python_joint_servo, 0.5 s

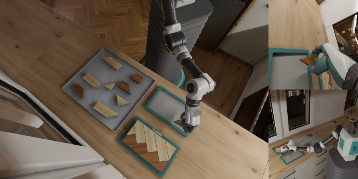R joints 41 3 61 -17 -64 2, 651 -323 67, -1 -30 -95, 99 -11 3, 38, tips 15 19 124, 24 72 125, 6 72 126, -10 42 57, -22 42 51. Torso joints 442. Base. Camera 702 -619 851, -38 15 -91, 38 92 -1
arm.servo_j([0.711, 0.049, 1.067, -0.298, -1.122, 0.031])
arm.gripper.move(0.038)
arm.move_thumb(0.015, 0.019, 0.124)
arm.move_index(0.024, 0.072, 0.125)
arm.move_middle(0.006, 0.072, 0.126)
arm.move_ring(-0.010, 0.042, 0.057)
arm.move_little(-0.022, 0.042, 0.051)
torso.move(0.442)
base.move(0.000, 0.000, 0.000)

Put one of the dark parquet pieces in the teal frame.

arm.servo_j([0.831, 0.006, 0.797, -0.469, -1.044, 0.272])
arm.gripper.move(0.024)
arm.move_thumb(0.016, 0.027, 0.123)
arm.move_index(0.024, 0.069, 0.125)
arm.move_middle(0.006, 0.067, 0.124)
